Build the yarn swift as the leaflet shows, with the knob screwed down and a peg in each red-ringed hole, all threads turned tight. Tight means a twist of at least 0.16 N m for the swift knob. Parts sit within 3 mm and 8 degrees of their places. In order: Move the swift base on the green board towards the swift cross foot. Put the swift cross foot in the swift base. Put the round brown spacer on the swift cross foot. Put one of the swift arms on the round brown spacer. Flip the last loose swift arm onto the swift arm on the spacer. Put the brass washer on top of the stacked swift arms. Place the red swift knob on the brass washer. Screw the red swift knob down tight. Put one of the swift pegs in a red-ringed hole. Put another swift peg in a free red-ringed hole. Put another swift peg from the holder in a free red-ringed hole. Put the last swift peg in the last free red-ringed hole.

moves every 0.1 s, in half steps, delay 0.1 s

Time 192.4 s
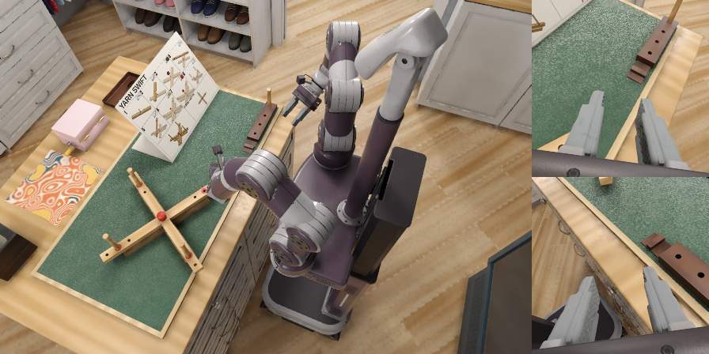C559 R512768469436558450439501580046e549674465 L463760424501560580600500498034e493668351

L540520602502510500500
L540520600500510500500
L540520600500512500500
L540520600502512500500
L540520600502512500500
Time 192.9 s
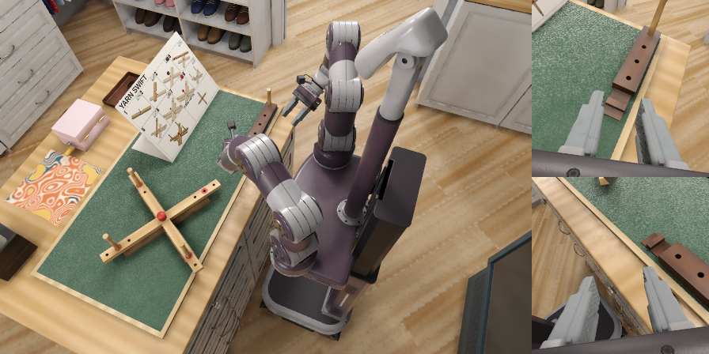C559 R512768470436558450439501580046e549674465 L473766451510560579599500488034e490676367

L540518600502510498500
L540520602502510500500
L540520600502512500500
L540520600502512500500
L540518600502510500500
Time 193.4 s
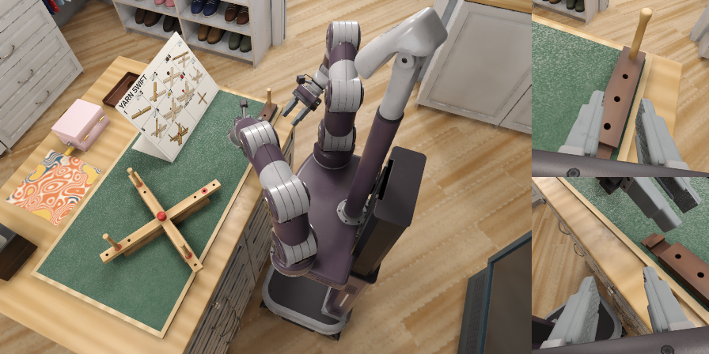C559 R512768470436558450439501580046e549674465 L483772478518560578597500477034e490686386

L540518598502510500500
L537516589502510500500
L530514568502508500500
L520508547502504500500
L511502524502502500500
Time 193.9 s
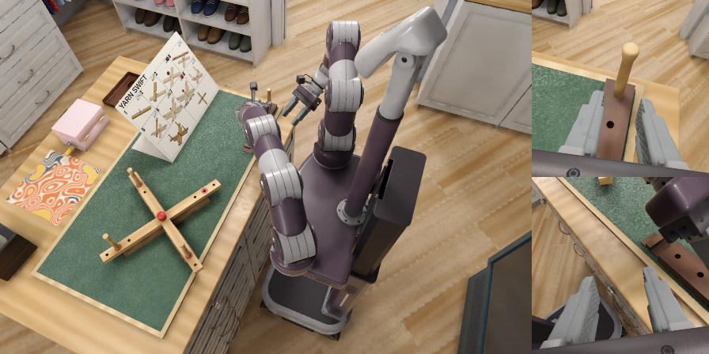C559 R512768470436558450439501580046e549674465 L491777500525560576595500469034e492699402

hold
hold
hold
hold
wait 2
L502498496
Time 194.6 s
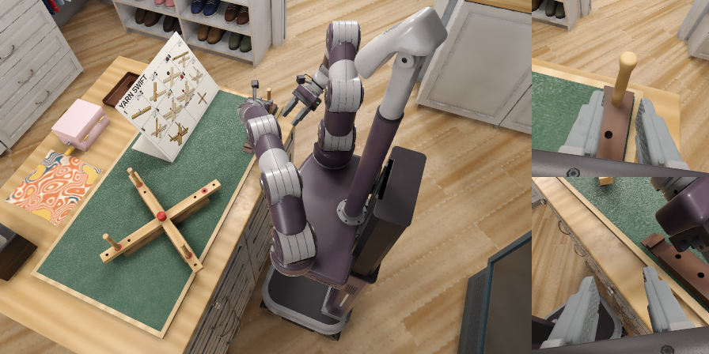C559 R512768470436558450439501580046e549674465 L492777502525560576595500469034e492701404

hold
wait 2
L505508511
L509520525502500498500
L512528536
L513530538
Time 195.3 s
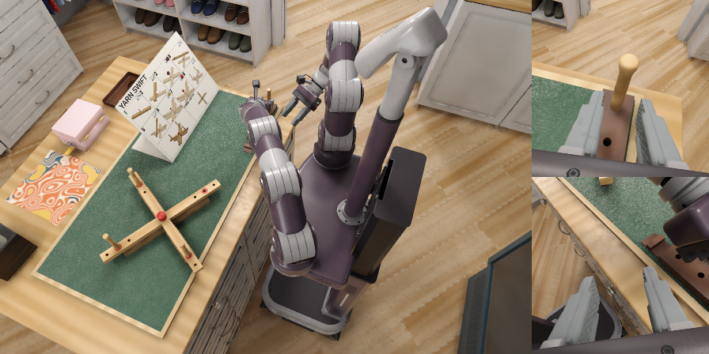C559 R512768469436558450439501580046e549674465 L493781506525559576595500469034e492704406

L514526536
L510520530
L506510517
hold
hold
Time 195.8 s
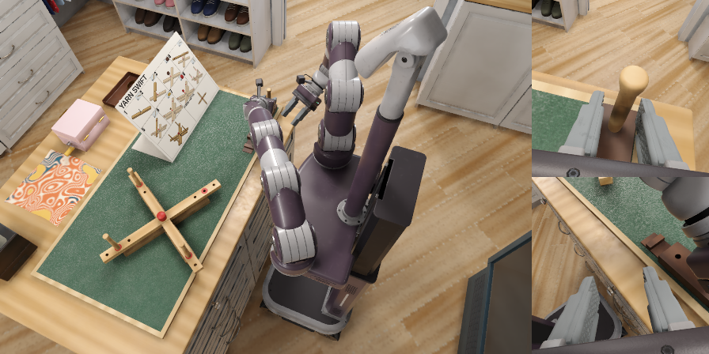C559 R512768470436558450439501580046e549674465 L496786513526559576595499469034e494715411

hold
hold
L502498498500500500466
hold
hold
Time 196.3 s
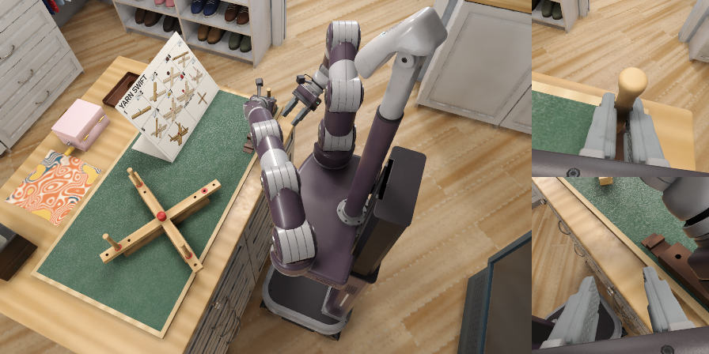C559 R512768470436558450439501580046e549674465 L496786513525559577595500469014e494715411

hold
L500496496
L500488496
L500478498
L500464498
L500456496
L500460496
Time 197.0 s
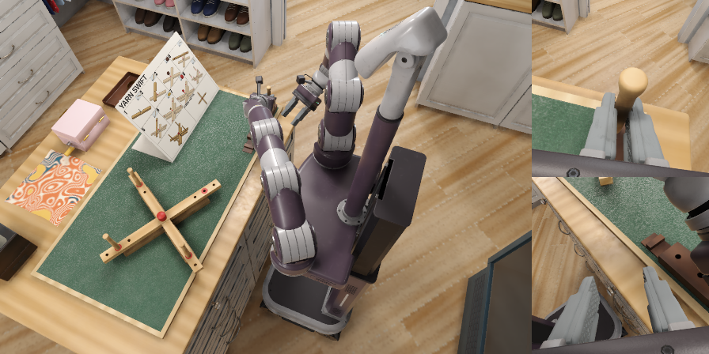C559 R512768470436558450439501580046e549674465 L496782514525559577595500469013e494712411

L502470496
L502484496
hold
hold
hold
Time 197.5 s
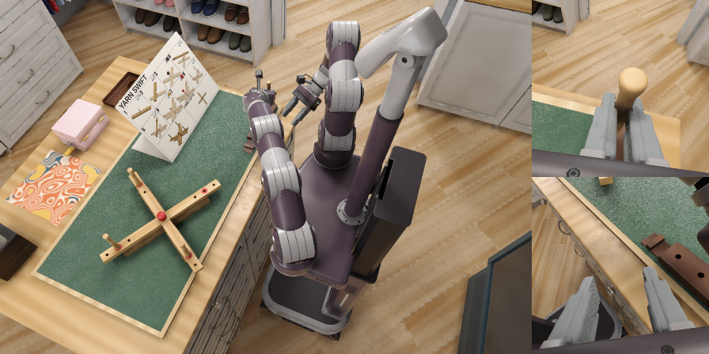C559 R512768470436558450439501580046e549674465 L496776513526559577595500469013e494707410

L492496483
L484494464
L473490440
L463488421
L457486406
L454486402
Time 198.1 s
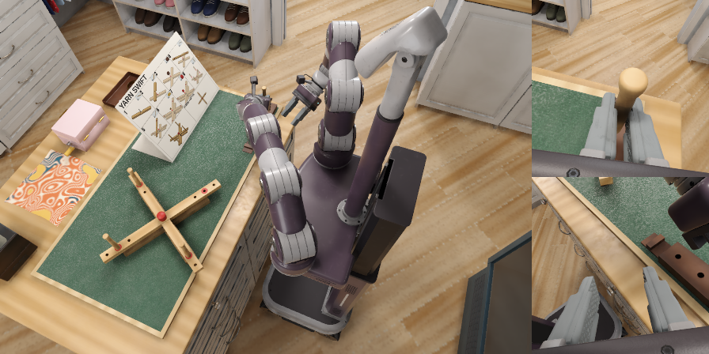C559 R512768470436558450439501579046e549674465 L490775503525558577595500469013e491700404

L454486402
L454488402
L454488400
L454488402
L454490402
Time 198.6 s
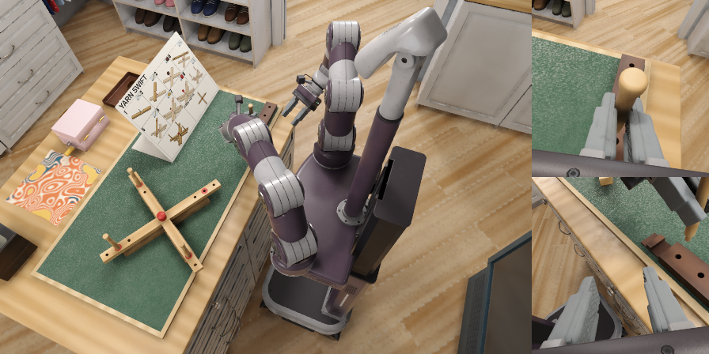C559 R512768470436558450439501579046e549674465 L478771478525558577595500469013e485688389

L454492402
L454494402
L454496402
L454498402
L454498402
